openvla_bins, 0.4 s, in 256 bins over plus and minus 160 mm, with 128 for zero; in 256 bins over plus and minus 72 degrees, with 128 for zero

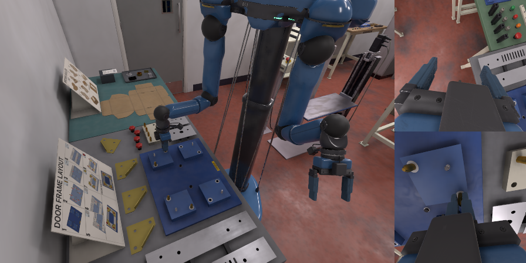R -174 86 1128, -3 76 64, -41 -60 69, 10. L 420 205 666, -3 100 7, -100 -3 -1, 94. Base. Camera 861, 3 -77 -64

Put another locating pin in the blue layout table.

128 134 133 128 128 128 1 128 128 128 128 128 128 255 128 128 128
